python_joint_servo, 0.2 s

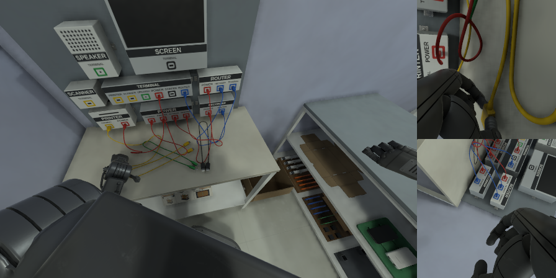R joints -18 65 25 118 99 -39 -103, 502 -360 1118, 90 -8 -42, 9 100 0, 13, tips 15 22 90, 15 57 91, 6 36 62, -8 34 55, -18 33 50. L joints -33 14 30 121 -13 -61 0, 255 530 855, -25 59 -77, -92 -39 0, 5, tips 15 -27 91, 15 -52 92, 6 -37 54, -8 -34 49, -18 -33 44. Torso joints 796. Base. Head 21 52. Camera 121 25 1459, 58 22 -79, 35 -94 0
right.servo_j([-0.314, 1.141, 0.441, 2.058, 1.734, -0.688, -1.802])
right.gripper.move(0.013)
right.move_thumb(0.015, 0.022, 0.090)
right.move_index(0.015, 0.057, 0.091)
right.move_middle(0.006, 0.036, 0.062)
right.move_ring(-0.008, 0.034, 0.055)
right.move_little(-0.018, 0.033, 0.050)
left.servo_j([-0.578, 0.244, 0.529, 2.111, -0.235, -1.067, 0.004])
left.gripper.move(0.005)
left.move_thumb(0.015, -0.027, 0.091)
left.move_index(0.015, -0.052, 0.092)
left.move_middle(0.006, -0.037, 0.054)
left.move_ring(-0.008, -0.034, 0.049)
left.move_little(-0.018, -0.033, 0.044)
torso.move(0.796)
base.move(0.000, 0.000, 0.000)
head.move(0.358, 0.908)

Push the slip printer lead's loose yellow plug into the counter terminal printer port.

right.move_thumb(0.015, 0.021, 0.090)
right.move_little(-0.018, 0.033, 0.049)
left.servo_j([-0.618, 0.332, 0.572, 2.195, -0.091, -1.095, -0.069])
left.gripper.move(0.000)
left.move_thumb(0.017, -0.048, 0.077)
left.move_index(0.020, -0.030, 0.077)
left.move_middle(0.006, -0.038, 0.052)
left.move_ring(-0.008, -0.035, 0.047)
left.move_little(-0.018, -0.034, 0.043)
